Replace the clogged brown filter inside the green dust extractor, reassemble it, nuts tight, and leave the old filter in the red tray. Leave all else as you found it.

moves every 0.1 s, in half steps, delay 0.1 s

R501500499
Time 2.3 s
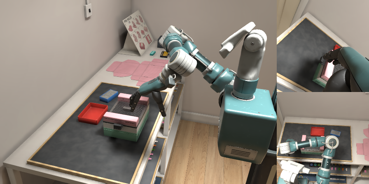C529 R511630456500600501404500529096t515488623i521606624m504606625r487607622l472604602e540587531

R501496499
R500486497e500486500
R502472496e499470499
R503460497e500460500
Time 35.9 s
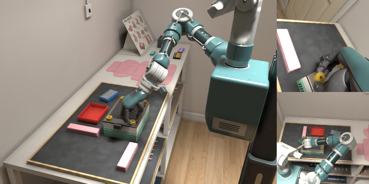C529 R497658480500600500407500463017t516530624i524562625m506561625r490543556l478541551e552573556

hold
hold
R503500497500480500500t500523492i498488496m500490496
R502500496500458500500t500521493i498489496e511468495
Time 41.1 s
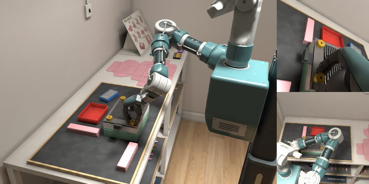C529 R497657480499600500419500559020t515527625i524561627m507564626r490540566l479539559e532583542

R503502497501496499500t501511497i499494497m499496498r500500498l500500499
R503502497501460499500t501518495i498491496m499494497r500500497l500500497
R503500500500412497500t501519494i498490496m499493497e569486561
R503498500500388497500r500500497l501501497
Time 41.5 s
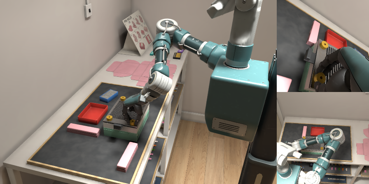C529 R497658480500600500409500541018t516529624i524561626m506563625r490540564l479539557e534583545

R501498499500386500500i498489497r500500497l501501498e593486569
R499498499500400500500t500516495l501501498
R499498499500416500500i498488496r500500497l500500498
R500498497500426500500e527450499
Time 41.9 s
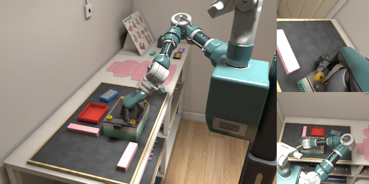C529 R497658480501600501409501458018t516530624i524561626m506563625r490540560l479541554e553578559

R500498497499434499500t499517495r500501497l500500498
R500500497499444499500
R500498497499452501500e500486494
R501498499499454501500t501517495i498490497r499501498l500501499e504534516
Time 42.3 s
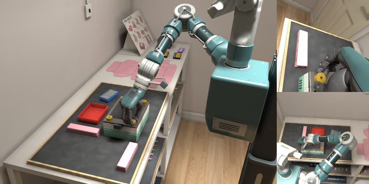C529 R497657480501600500432501426017t515529624i524561626m506563625r490541558l479541552e554569556

R500500497500454500500
R500498497500450500500
R503498497500438500500
R503500497500426500500r500502499l500500499
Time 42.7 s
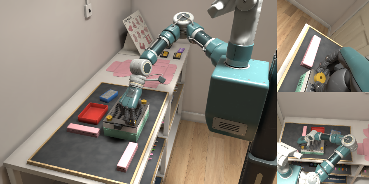C529 R497657480500600500463500407018t515529624i524561626m506563625r490542556l478541551e554578559

R503500497500418500500e464554488
R501500499500404500500
R501500499500388500500e429532451
R501500499500382500500
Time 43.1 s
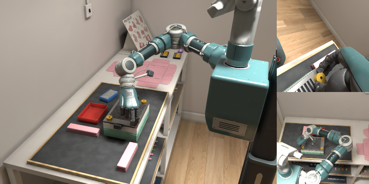C529 R498658480500600500539500408018t515529624i524561626m506563625r490543556l478541551e543592554

R500500497500380500500e420514427
R500502497501380499500
R502502496503386500500e438498426
R502500496503418500500
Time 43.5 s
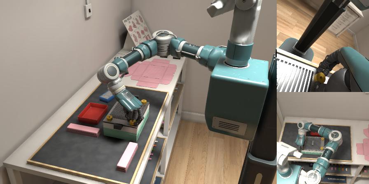C529 R497658480500600499592499462018t516529624i524561626m506562625r490543556l478541551e531594543

R503500497503454500500t499513496i499492497m500496498
R503500497501490501500t499505499i500497499m500499500
R503498497501524501500t499500500i500501500m500501500e508496512
R503496497501566501500t500499500i500502500m500502500
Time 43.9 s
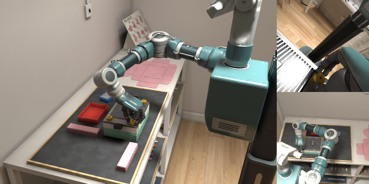C529 R498657480501600500598499483020t516527625i524561626m506562625r490543556l478541551e526594537

R502496496501602501500t500499500i499503500m500503500e549498561
R501498499501616501500t501499499i499503500m500503500
R503498500501620501500t501497499i500507500m500506500r500499501l500499501e576492574
R501498499501622501500t500491500i500511500m500509501r500499502l501497503e583478570
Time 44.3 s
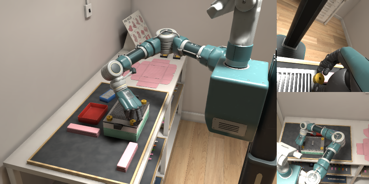C529 R498657480500600500555500417026t516524624i523565626m506566625r490543556l478541551e539593551

R500498497501620501500t499493500r500498506l500499504
R499500496500606503500t499497500r500499504l501499503e567464542
R499500496500594503500m501502500r500498506l501500506
R499498496499582501500r500499505e534426504
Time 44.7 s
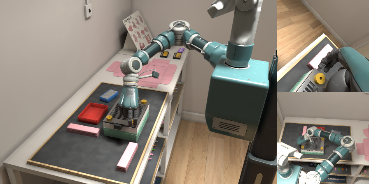C529 R497657480500600501478501402041t515519624i523575626m506574626r490541561l479539556e553584560

R500498497499564501500
R500498497501548501500r500500502e504422475
R499500499501544501500
R500500500500542500500e499450476
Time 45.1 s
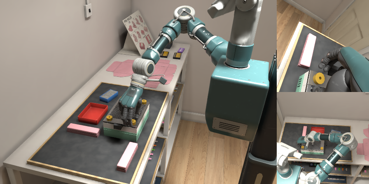C529 R497657480500600500444500417041t515519624i523575626m507575625r490540565l479539559e554571557

R503498497500542500500e504498502
R503500497500552500500e508552529
R499500499500564500500e505592540
R497498500501574501500e492600529
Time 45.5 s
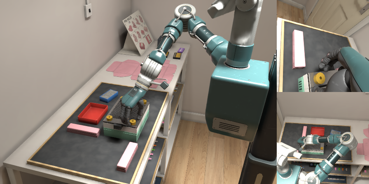C529 R498657480501600500415501447041t515519624i523575626m507575625r490540566l479539559e555575558

R499498499501582501500t500505500i500494500m500495500
R500502497500596503500
R502504496501606501500i500494500m500495500
R502504496500614500500t500504501i500494500m500494500e406520427
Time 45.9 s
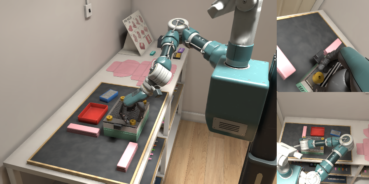C529 R497657480500600500401500515031t515523624i523569626m507570625r490540566l479539559e544586554

R502504496501602501500t500503500i500494500m500495500
R503504497503558500500t500504500i500494500m500494500
R504504499501520499500t500506500i500493500m500494500
R504500499i500493500m500499500
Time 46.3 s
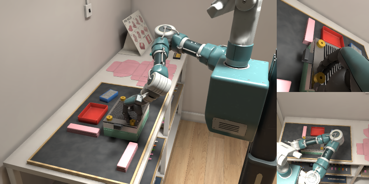C529 R497658480500600500419500559022t515527624i523563626m507564626r490540566l479539559e533589544

Rt500502499i500497499m500498499
R503502497501484499500t500508497i499494497m499495497r500500499l500500499
R501500499501440499500t501514495i498491496m499492496r500500497l500500497e545484542
R501498499501400499500t501517495i498490496m499491496
